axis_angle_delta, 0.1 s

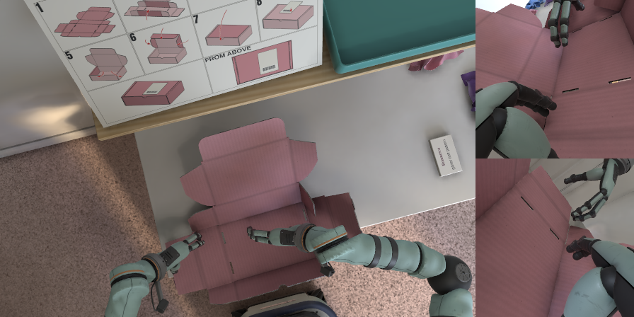R 551 -29 46, 18 -4 -98, 22 98 0, 81, tips 12 -31 89, 18 110 90, 3 111 90. L 547 204 41, -20 -15 -97, -58 82 -1, 81, tips 13 11 103, 18 -85 105, 4 -88 106. Base. Camera 647 51 1184, 9 -2 -100, -25 -97 0

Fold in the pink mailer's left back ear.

right position: 0.1 0.3 -3.7; rotation: 0.56 -0.83 0.02 0.3; thumb: 0.0 0.0 0.0; index: 0.0 0.0 0.0; middle: 0.0 0.0 0.0
left position: 2.3 3.1 -0.6; rotation: -0.30 0.50 0.81 7.4; thumb: 0.0 0.0 0.1; index: 0.0 -0.3 -0.1; middle: 0.0 -0.2 0.0
base: 0.0 0.0 0.0
